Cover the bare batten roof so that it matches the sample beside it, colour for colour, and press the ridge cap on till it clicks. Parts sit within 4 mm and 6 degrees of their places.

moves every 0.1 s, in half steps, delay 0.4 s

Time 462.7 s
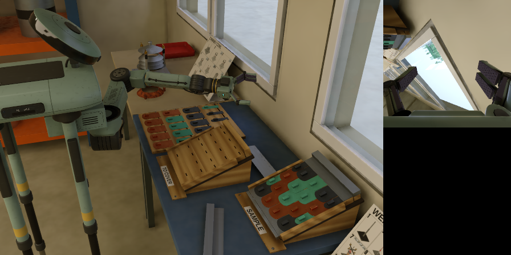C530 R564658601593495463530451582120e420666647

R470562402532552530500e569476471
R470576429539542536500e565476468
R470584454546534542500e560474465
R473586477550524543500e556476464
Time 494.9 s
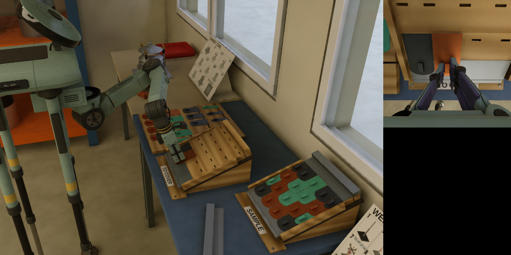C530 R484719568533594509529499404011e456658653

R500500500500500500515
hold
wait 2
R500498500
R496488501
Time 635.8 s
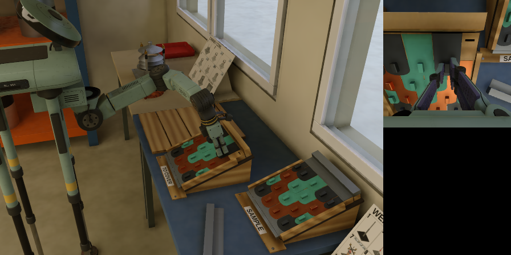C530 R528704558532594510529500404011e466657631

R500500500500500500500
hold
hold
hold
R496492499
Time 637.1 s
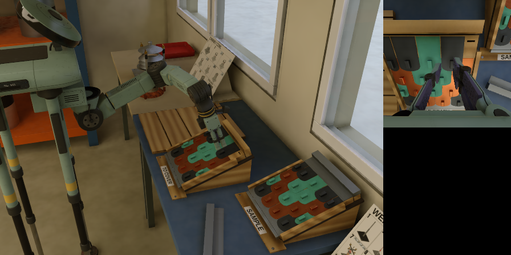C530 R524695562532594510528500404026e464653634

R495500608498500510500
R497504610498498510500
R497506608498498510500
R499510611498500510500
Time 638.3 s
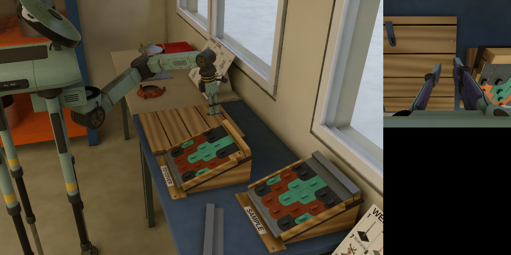C530 R523694633514599504528500404026e440660671

R500534605498498510500e490498506
R503540603498498508500e491498504
R504542599499500506500
R503546585499500504500
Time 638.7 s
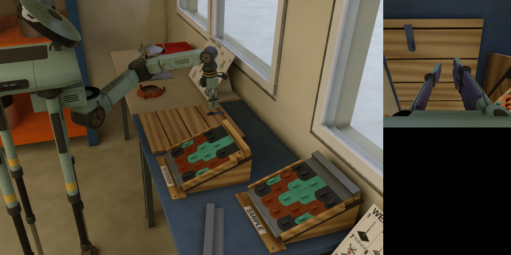C530 R523701659506600502528500404026e435666677

R502550572501500502500
R502548552
R502546535502500500500
R501540521
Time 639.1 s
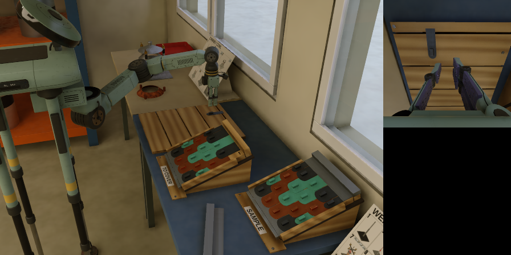C530 R524709678501600499529499404026e435667677

R502530509
R500518500
R500508498
hold
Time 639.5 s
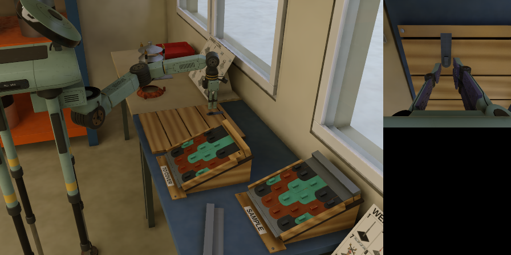C530 R524720689500600500529500404026e435673678

hold
R500500500
R500504500
R500510500
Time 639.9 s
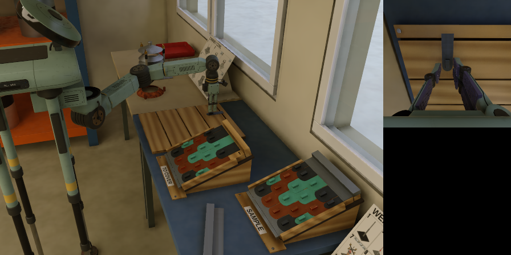C530 R524723689500600500529500404026e435674679

R502516500
R502518500
R500516498
R498512500
R500508500
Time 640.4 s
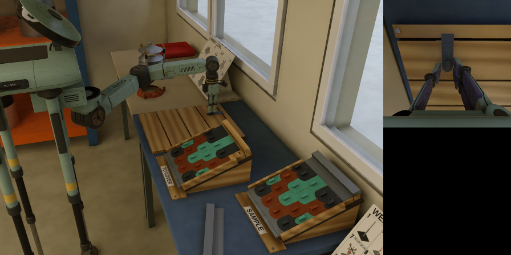C530 R524724689500600500529500404026e435675679

R500504500
hold
hold
R500500500498500500474
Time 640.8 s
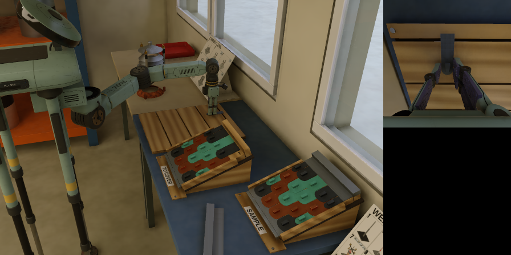C530 R524727689500600500529500404026e435677679

hold
hold
hold
hold
hold
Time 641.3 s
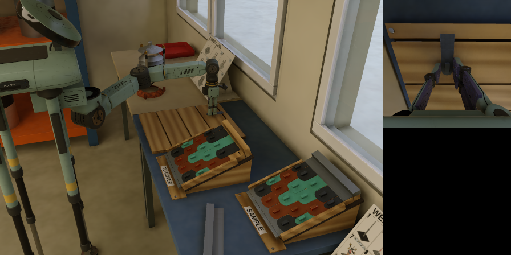C530 R524727689500600500529499404025e435677680

R500498500
R500486500
R500468500
R501448496
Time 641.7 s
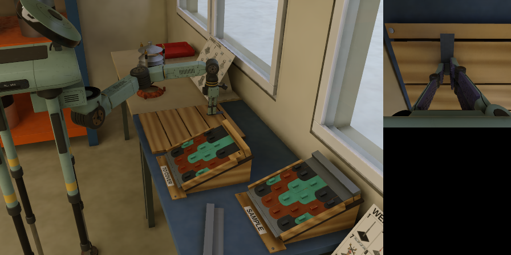C530 R524727689500600499529499404011e435677680

R500430490
R499422469
R500418447502500499500
R501426426503500497500
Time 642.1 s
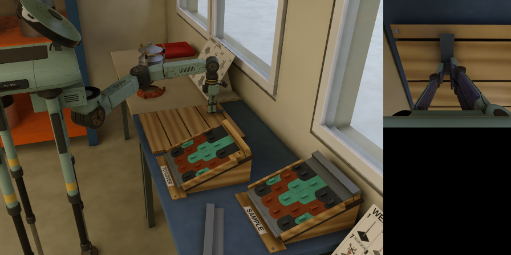C530 R524723689500600499529499404011e435675679

R501442416501500496500
R500454410501500494500
R502460404502500492500
R501466400502500492500
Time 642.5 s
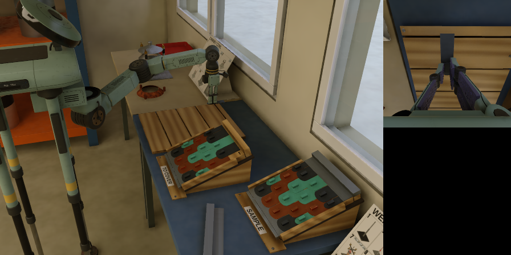C530 R524704678502600501529500404011e435665676

R501472398500502492500
R504478396500502492500
R504480396502500492500
R502482396502500492500e524488477
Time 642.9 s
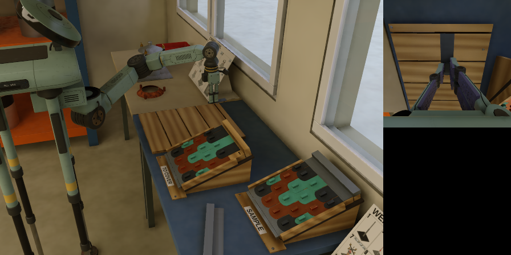C530 R524696660507600503529501404011e435660675

R502486394502500492500
R502490396502500492500
R503490398502500492500
R502492396500500492500
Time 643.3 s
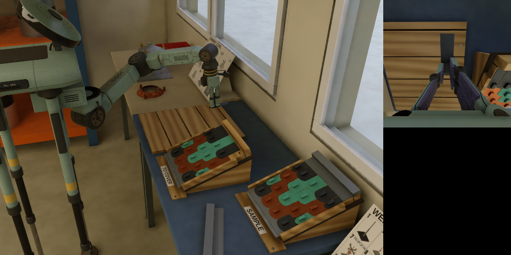C530 R524691637513599505528501404011e437656671

R502496394500500492500
R505498392502500492500
R505498392502500492500e541494446
R504500396502502492500e549516448
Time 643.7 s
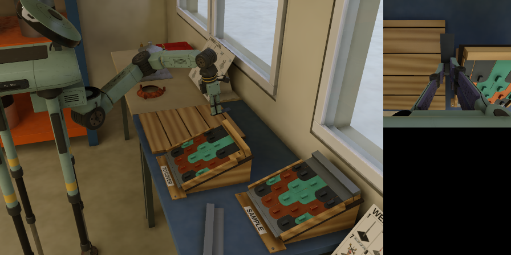C530 R525688614519598506528501404011e443653665

R504504396502502492500e548516443
R506508397502500492500e539502437
R504508394502500492500e535496430
R505510399502500492500
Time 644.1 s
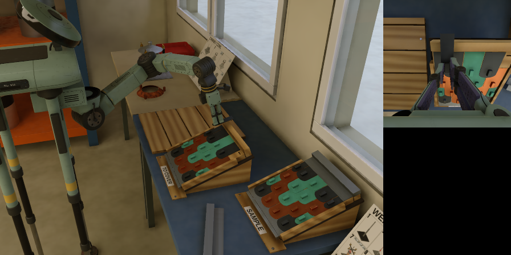C530 R525688591525597508529500404011e451650654

R507516401501500494500
R508518414501500496500
R508520430499500496500
R510526449
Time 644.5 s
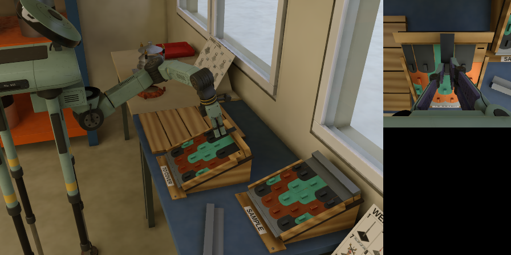C530 R526690565530595509528501404011e462651635

R511530463
R508526481
R507520497
R504512501
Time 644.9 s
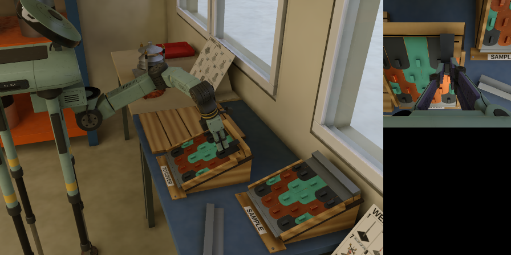C530 R527694550533594510529500404011e466652624

hold
hold
hold
hold
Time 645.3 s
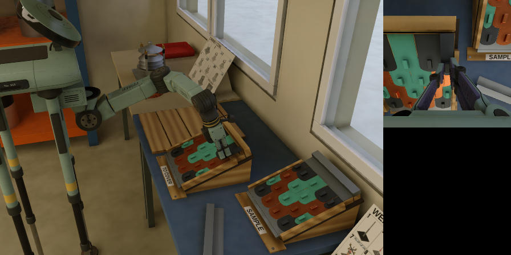C530 R529699547533594510529500404011e468654620

R502502500
R504506501
R506512501
R504514501
R504514501
R503510503
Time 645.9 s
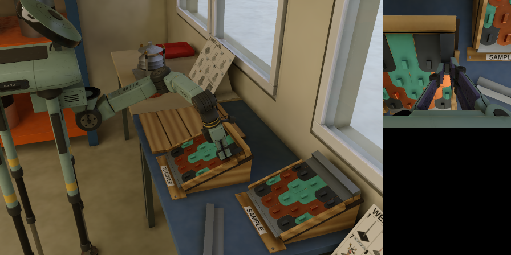C530 R530700547533594510528500404011e468655621

R501506502
hold
hold
hold
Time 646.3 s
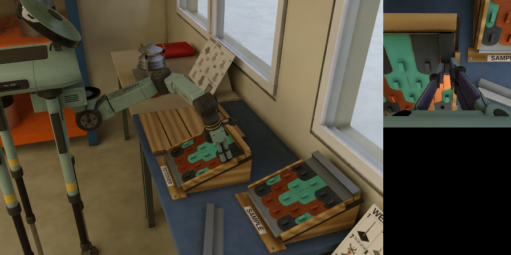C530 R531703547533594510528500404011e469656621

R500500500500500500533
hold
hold
hold
hold
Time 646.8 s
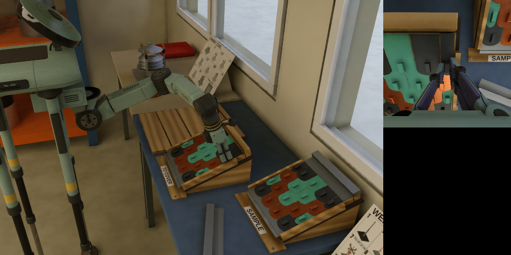C530 R531703547533594510528500404011e469657621

hold
hold
hold
R499492498
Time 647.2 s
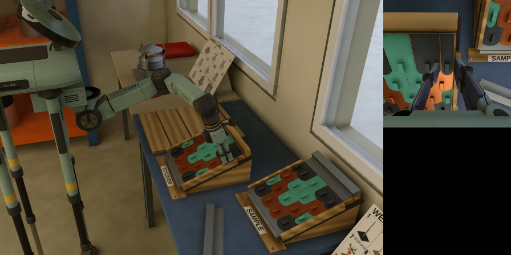C530 R531703547533594510528500404037e469657621

R495480497
R486474482502508500500
R475478459503520503500
R474490443504534507500
R479502440506550510500
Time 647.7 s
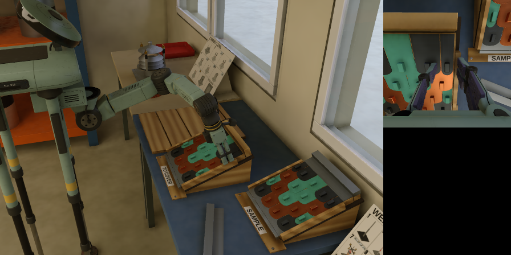C530 R531703547533594510528500404044e469656621

R483512443508562510500
R484516447508564510500
R483518449508564510500
R483518449508564510500
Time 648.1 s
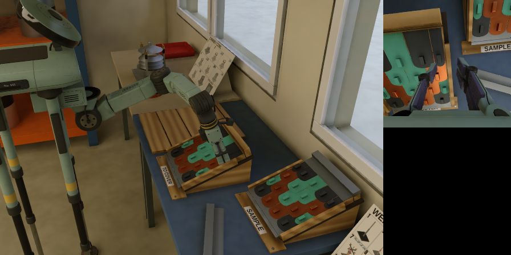C530 R525698538531595506509503400044e469655614

R485520449508562510500
R486522447508562510500
R485524449508564510500
R487524450508564510500
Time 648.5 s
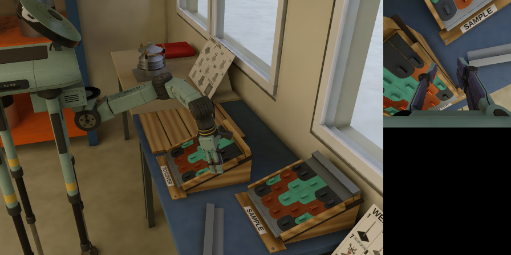C530 R522701528526597499466508406044e471658610

R487526450508564510500
R487528452510564511500
R487528452510564511500
R487528452508564510500
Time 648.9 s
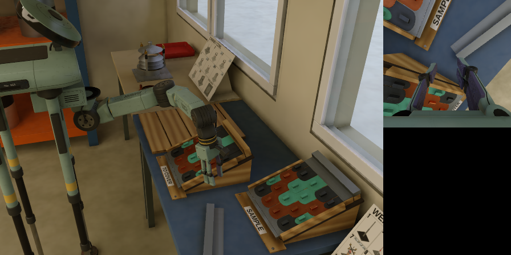C530 R519706516516599496427509433044e472663600

R487532452506556508500
R487538450505542505500
R489538458503526503500
R494530474
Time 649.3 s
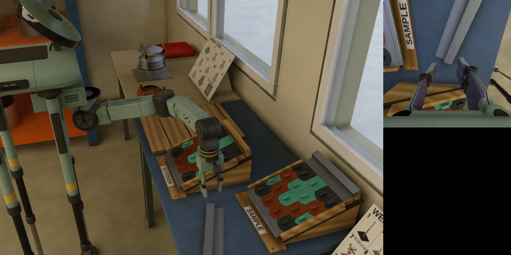C530 R516712506506600497403505476044e472667587

R498518489
R499508496
hold
hold
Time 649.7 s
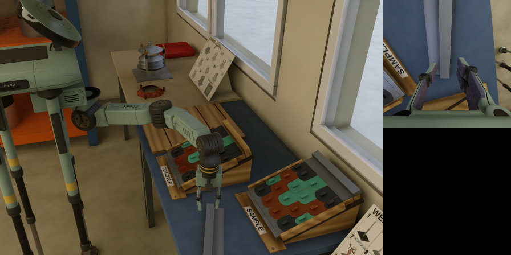C530 R513720495500600501400500508044e469672573

hold
B499497500
B497489500
B494480500
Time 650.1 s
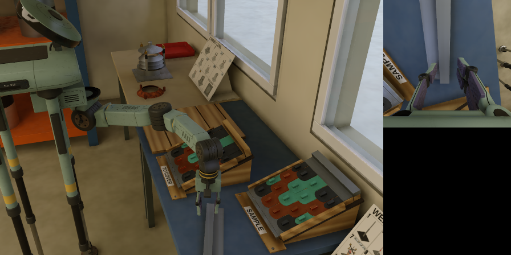C530 R512722494501600500400500509044e469673572

B493474500
B493474500
B494479500
B496489501
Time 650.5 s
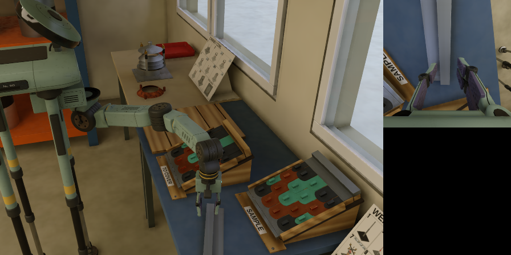C530 R513722491501600500400501509044e469673571

hold
hold
hold
hold
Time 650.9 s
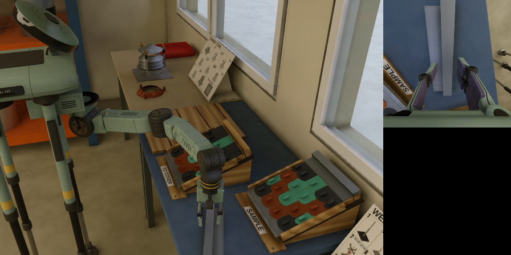C530 R513722480500600500400500509044e470673559

hold
hold
R500510498
R499522498
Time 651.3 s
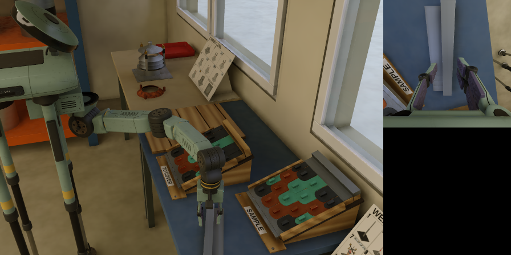C530 R513722481501600500400501509044e470673559

R499528498
R499526498
R500524498
R500522500
R500518500
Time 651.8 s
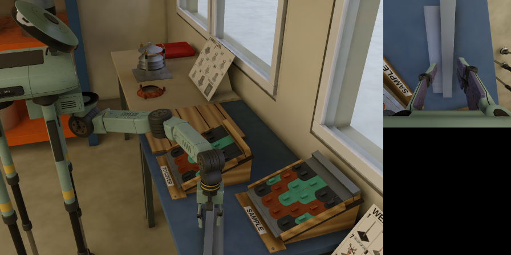C530 R513725480501600500400501509044e470675559

R500512500
R500506500
hold
hold
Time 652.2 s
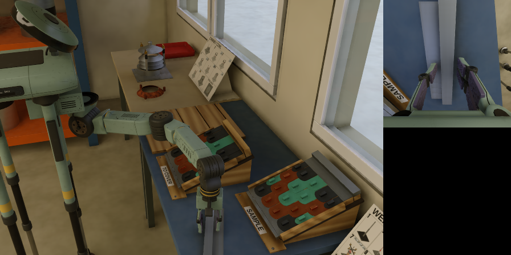C530 R513730480500600500400500509044e470677560

R500500500500500502460
R500500500500500502460
R500500500500500500460
R500500500500500500463
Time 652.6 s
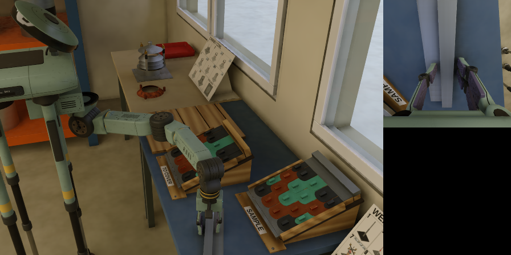C530 R513731480501600500400501509044e471678560

hold
hold
R500492500
R500478500
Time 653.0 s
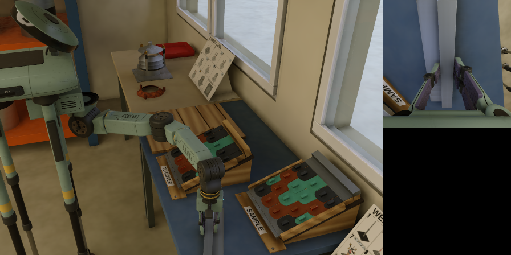C530 R513731480500600500400500509028e471678560

R500456502
R501436506500496500500
R504422517498482500500
R509420533496462499500
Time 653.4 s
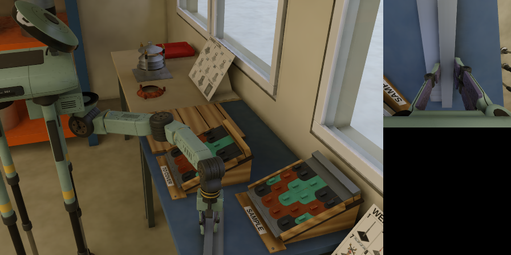C530 R513729480500600500400500508027e470677559

R512428544494446499500
R512440546494438499500
R512456544494438501500
R512462546494436501500
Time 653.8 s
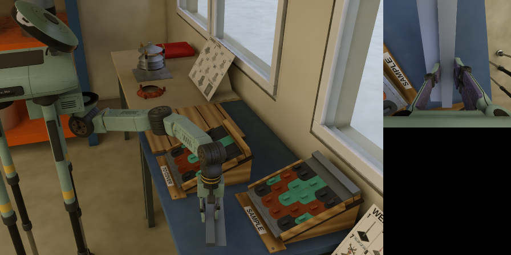C530 R514716483500600499400500499027e470671560

R513464548494436501500
R513468550494436501500
R513472550494436501500
R514472553494436499500
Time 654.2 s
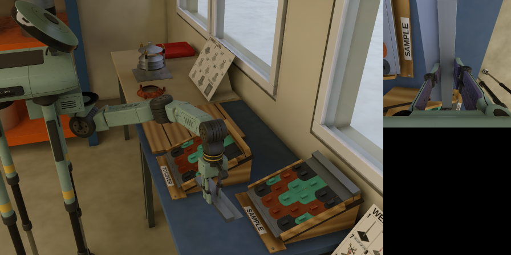C530 R517703494503600494414499449027e472663574

R514474553494438499500
R516476555494436501500
R516478555496436501500
R516480555496436501500
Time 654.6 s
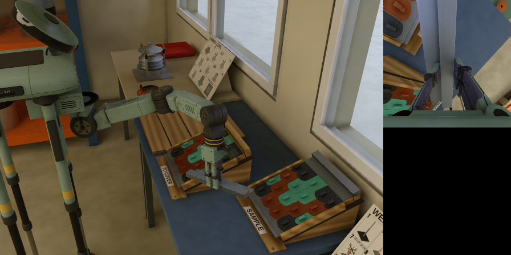C530 R520697504506599492443496418027e472660583

R514482555494438499500
R514484555494438499500
R515484557494438499500
R515484557494436501500
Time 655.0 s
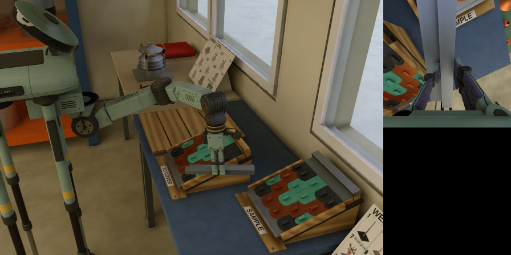C530 R524692517511599491494492400027e470655596

R515486559494436501500
R515486557494438499500e490494533
R517488557494436499500e499512531
R515490557496438501500e498510526
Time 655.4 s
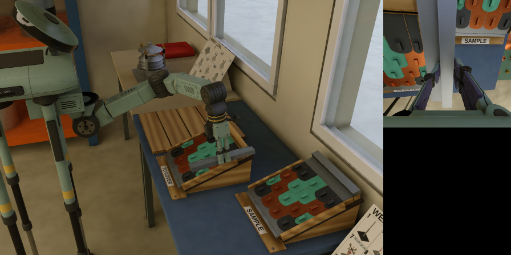C530 R526689528515599493535488407027e468652604

R515492557496438501500
R515490557494436499500
R517492559494436499500
R515494559494436499500
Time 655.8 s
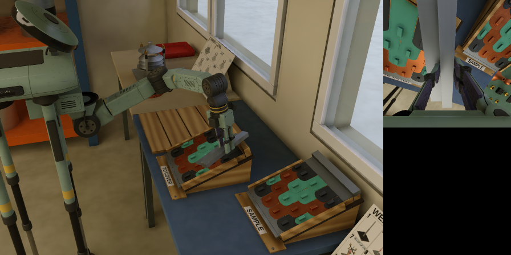C530 R531686542518598497578483440027e466651613

R516496561494436499500
R519494568494438499500
R520496574496446499500
R521502575496462499500
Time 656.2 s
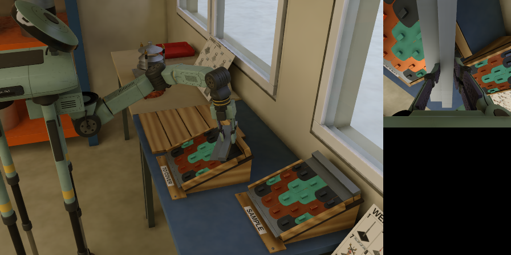C530 R534685553519598501596481478027e464649617

R520508564498478500500
R515516549
R512520529500498500500
R507522514
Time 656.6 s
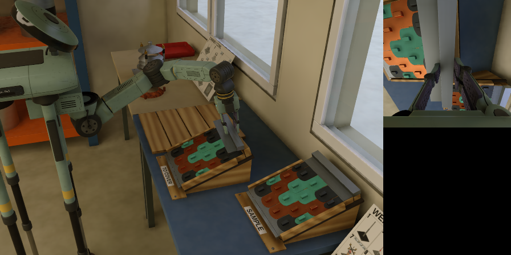C530 R538684569519598505596480521027e461647622

R503518503
hold
R500500500
hold
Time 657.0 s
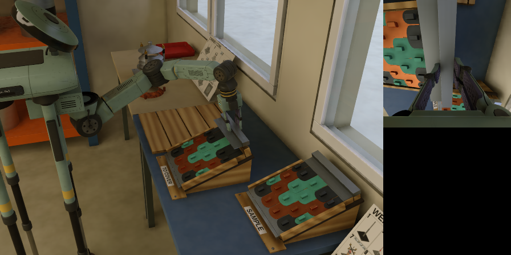C530 R541688578519598505594481528027e460649627

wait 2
R504506501
R505512503500498500500
R501512502
R498506500
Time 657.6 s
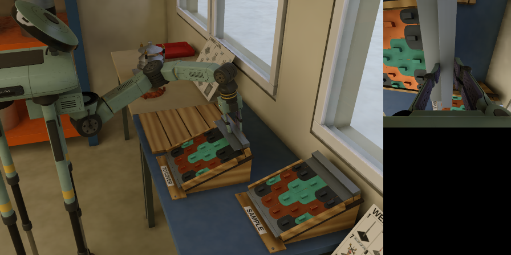C530 R542689578519598506594481528027e460650628

R496504499503500495500
R496506499505500489500e490502518
R498508500504500484500e492514525
R500510500504500482500e496522528
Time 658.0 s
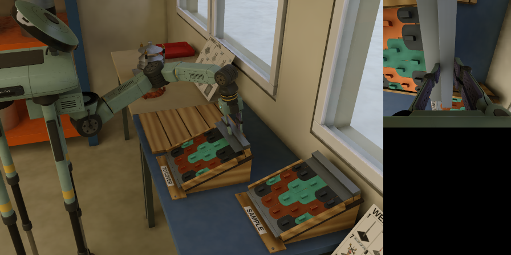C530 R542692578519598506594481528027e460651628

R502512500503500486500e497516520
R502510500502500492500
hold
hold
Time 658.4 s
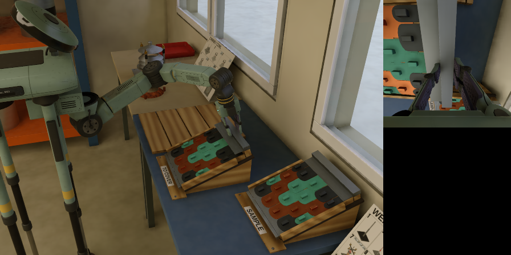C530 R542693578528596509592471528027e459652631

hold
R504508501
R508518502
R508522502
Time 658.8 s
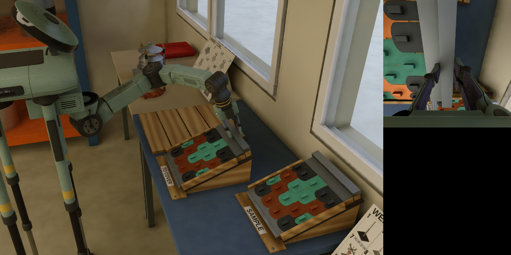C530 R542695578533594510590466527027e458654634

R510528502
R509530504502500500500
R507524504
R505514503
R502504500
